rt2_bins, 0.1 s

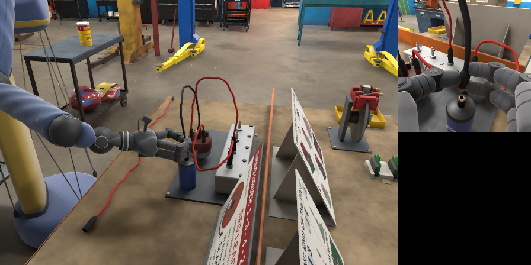R 489 -990 177, 97 -12 -21, -12 -99 0, 7, tips 0 -16 158, 15 13 159, -15 13 159. Base. Camera 171 -1796 686, 35 80 -48, 91 -41 -1

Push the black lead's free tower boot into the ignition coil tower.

0 127 128 127 127 130 128 255 128 128 128 128 128 128 128 128 128 128 128 128
